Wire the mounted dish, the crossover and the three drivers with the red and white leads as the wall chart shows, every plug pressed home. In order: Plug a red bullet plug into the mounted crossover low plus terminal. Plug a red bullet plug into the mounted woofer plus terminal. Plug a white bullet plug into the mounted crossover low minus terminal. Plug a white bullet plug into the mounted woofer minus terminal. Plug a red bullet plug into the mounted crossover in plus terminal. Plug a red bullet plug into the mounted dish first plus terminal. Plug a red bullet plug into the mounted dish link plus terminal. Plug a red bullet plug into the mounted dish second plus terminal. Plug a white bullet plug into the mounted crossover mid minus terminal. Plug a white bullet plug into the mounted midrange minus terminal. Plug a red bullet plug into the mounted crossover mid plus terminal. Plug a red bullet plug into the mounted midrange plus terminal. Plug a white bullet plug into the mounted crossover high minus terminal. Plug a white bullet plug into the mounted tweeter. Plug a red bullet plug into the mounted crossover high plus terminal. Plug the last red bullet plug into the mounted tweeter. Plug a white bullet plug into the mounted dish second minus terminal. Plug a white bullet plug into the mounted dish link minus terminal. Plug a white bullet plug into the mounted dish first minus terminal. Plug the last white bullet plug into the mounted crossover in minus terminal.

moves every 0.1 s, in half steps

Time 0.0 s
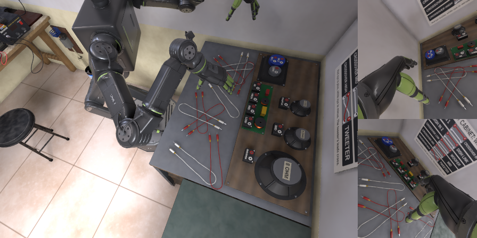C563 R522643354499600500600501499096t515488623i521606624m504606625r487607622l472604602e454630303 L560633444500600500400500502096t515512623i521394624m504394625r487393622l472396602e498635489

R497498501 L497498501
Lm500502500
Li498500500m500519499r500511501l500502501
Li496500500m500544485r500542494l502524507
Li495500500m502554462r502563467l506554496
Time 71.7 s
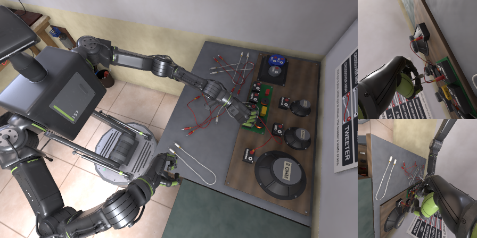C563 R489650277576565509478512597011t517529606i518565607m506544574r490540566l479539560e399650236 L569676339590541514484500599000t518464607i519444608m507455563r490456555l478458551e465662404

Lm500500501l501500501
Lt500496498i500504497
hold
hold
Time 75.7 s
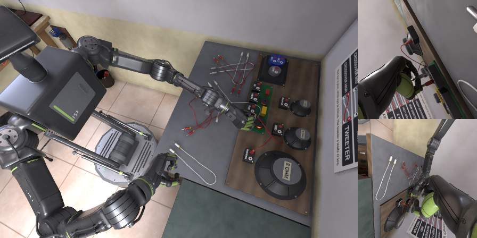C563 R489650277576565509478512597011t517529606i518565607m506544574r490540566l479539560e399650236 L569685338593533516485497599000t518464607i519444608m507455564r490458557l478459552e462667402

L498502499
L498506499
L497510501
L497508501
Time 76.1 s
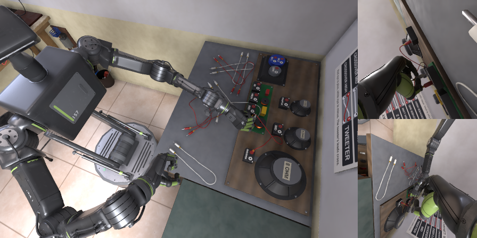C563 R489650277576565509478512597011t517529606i518565607m506544574r490540566l479539560e399650236 L569686338593533516485497599000t518464607i519444608m507455564r490458557l478459552e462667401

L499506502
Lt500495498i501505496
Lt501494498i501506496r500499499
Lt501494497i501507495m500500499l500500499
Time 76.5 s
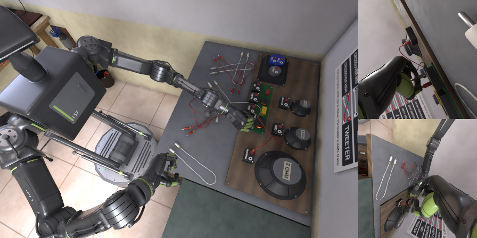C563 R489650277576565509478512597011t517529606i518565607m506544574r490540566l479539560e399650236 L569687338593532516485497599000t517464607i519444608m507455564r490457557l478459552e462667401

Lt502493497i502508495
Lt502492496i502509494
L497500503
L497492501t501493497i501508495
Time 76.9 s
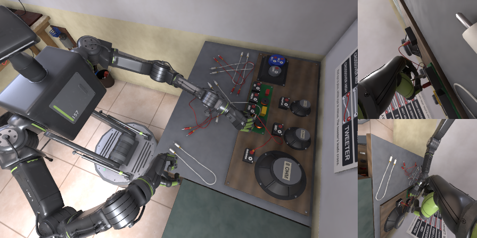C563 R489650277576565509478512597011t517529606i518565607m506544574r490540566l479539560e399650236 L569687338593533516485496599000t517464607i519444608m507455563r490457556l478459551e462667401

L498482499t501496499i501505497r500500499
L505482498t501497499i501504497
L511490500m500500501r500500501l500500501
hold
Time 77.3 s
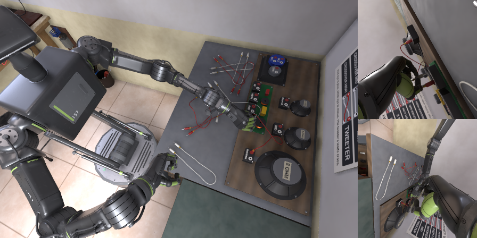C563 R489650277576565509478512597011t517529606i518565607m506544574r490540566l479539560e399650236 L571685338593533516485497599000t517464607i519444608m507455563r490457556l478459551e463665400

Ll501500501
hold
hold
L499498502
hold
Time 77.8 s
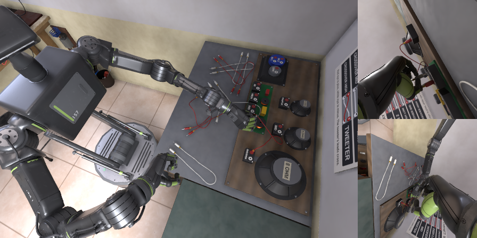C563 R489650277576565509478512597011t517529606i518565607m506544574r490540566l479539560e399650236 L571685338593533516485496599000t518464607i519444608m507455564r490457557l479459552e463665400

L498502499
L498506499
L497508501
L497508501
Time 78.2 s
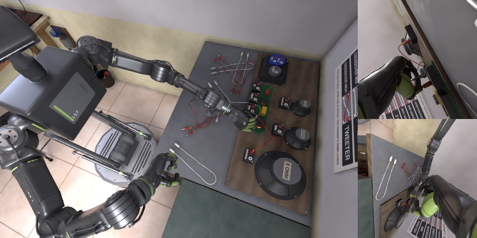C563 R489650277576565509478512597011t517529606i518565607m506544574r490540566l479539560e399650236 L571686337593533516485497599000t518464607i519444608m507455564r490457557l479459552e463666400

hold
Lt501496499i501505497
R499498502 Lt501495498i501506497r500500499
Lt501494498i501507496
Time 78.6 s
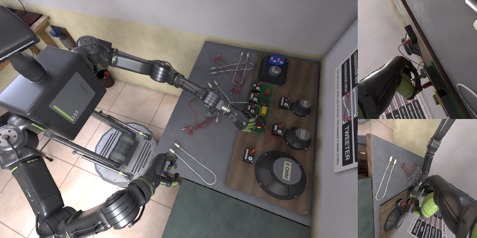C563 R489650277576565509478512597011t517529606i518565607m506544574r490540566l479539560e399650236 L571687337593532516485497599000t517464607i519444608m507455564r490457557l479459552e463666399

Lt502493497m500500499l500500499
Lt502492497i502508495
Lt502491496i502509494
L497494501r500500499
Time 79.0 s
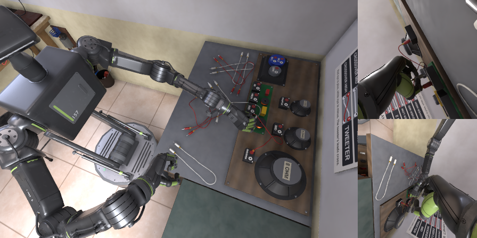C563 R489650277576565509478512597011t517529606i518565607m506544574r490540566l479539560e399650236 L571686337593533516485497599000t517464607i519444608m507455563r490457556l478459551e463666399

L493486501
L488486504t501493497i501508495
L482492508t501496499i501506497
Lt501497499i501505498
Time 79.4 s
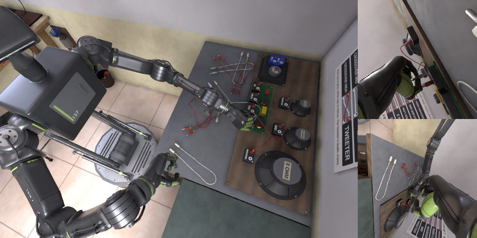C563 R489650277576565509478512597011t517529606i518565607m506544574r490540566l479539560e399650236 L569685338593533516485496599000t518464607i519444608m507455563r490457556l478459551e462667402

Li501505497m500500501r500500501l500500501
hold
hold
hold
L497498501
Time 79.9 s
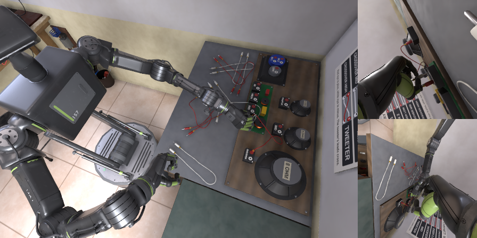C563 R489650277576565509478512597011t517529606i518565607m506544574r490540566l479539560e399650236 L569685338593533516485496599000t518464607i519444608m507455564r490457557l478459552e462667402

L497502501
L497506501
L497510501
L497510501
